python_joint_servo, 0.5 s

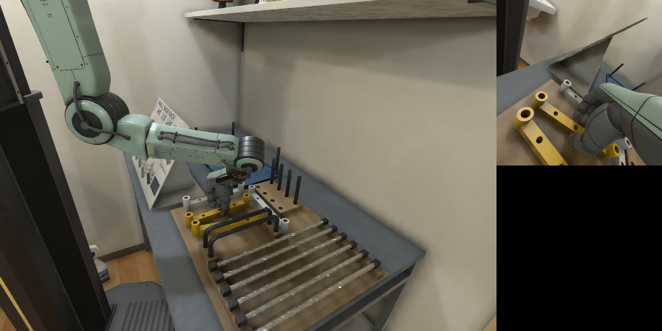R joints 6 0 84 32 -103 -120, 376 64 44, 0 0 -100, -44 90 0, 31, tips 19 31 149, 31 81 150, 8 81 150, -13 48 80. Torso joints 801. Base. Camera 365 -568 524, 13 88 -46, 99 -12 5
arm.servo_j([0.105, -0.006, 1.464, 0.555, -1.799, -2.097])
arm.gripper.move(0.031)
arm.move_thumb(0.019, 0.031, 0.149)
arm.move_index(0.031, 0.081, 0.150)
arm.move_middle(0.008, 0.081, 0.150)
arm.move_ring(-0.013, 0.048, 0.080)
torso.move(0.801)
base.move(0.000, 0.000, 0.000)

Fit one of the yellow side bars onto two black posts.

arm.servo_j([0.104, 0.001, 1.424, 0.551, -1.770, -2.115])
arm.move_thumb(0.019, 0.031, 0.148)
arm.move_middle(0.008, 0.082, 0.149)
arm.move_ring(-0.014, 0.048, 0.079)
